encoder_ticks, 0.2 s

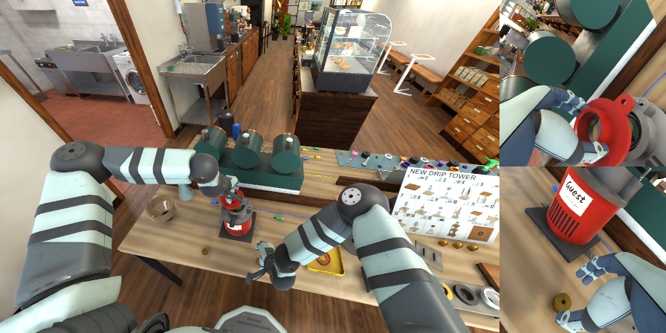R joints 93 -2 39 119 34 58 7, 352 15 849, -4 21 -98, 98 21 0, 49, tips 12 8 104, 20 70 105, 5 70 105, -8 34 55. L joints 109 38 73 121 72 26 -12, 487 143 1043, -1 1 -100, -100 4 1, 44, tips 12 -11 105, 20 -68 105, 5 -68 105, -9 -36 47. Torso joints 827. Base. Head 10 45. Camera 137 14 1563, 69 12 -71, 17 -98 0
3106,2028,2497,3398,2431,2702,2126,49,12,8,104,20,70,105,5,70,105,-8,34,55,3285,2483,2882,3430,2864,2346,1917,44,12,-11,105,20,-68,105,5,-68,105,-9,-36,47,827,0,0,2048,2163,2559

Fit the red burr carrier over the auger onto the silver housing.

3105,2027,2498,3398,2435,2703,2128,49,12,8,104,20,71,105,5,70,105,-8,34,55,3293,2439,2859,3409,2863,2351,1964,30,15,-40,98,19,-53,103,5,-53,101,-9,-36,47,828,0,0,2048,2163,2559
